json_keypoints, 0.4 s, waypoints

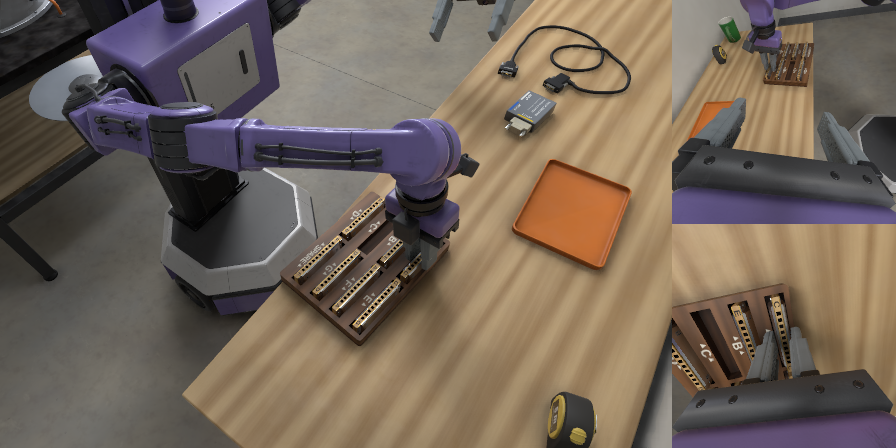R 683 -131 37, 14 -1 -99, 98 -11 14, 20. L 561 186 219, 18 -84 -51, -95 -1 -32, 94. Camera 817 -511 638, -37 47 -80, 81 59 -3
{"right": {"points": [666.9, -130.1, 156.2, 663.5, -128.7, 34.6, 702.9, -133.2, 40.0]}, "left": {"points": [539.5, 287.0, 280.2, 507.1, 185.5, 200.7, 615.3, 186.9, 236.7]}}

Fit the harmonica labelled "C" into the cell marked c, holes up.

{"right": {"points": [666.3, -129.8, 162.5, 673.7, -129.7, 42.3, 693.3, -132.1, 45.1]}, "left": {"points": [539.4, 286.9, 280.3, 507.0, 185.5, 200.8, 615.2, 186.8, 236.8]}}
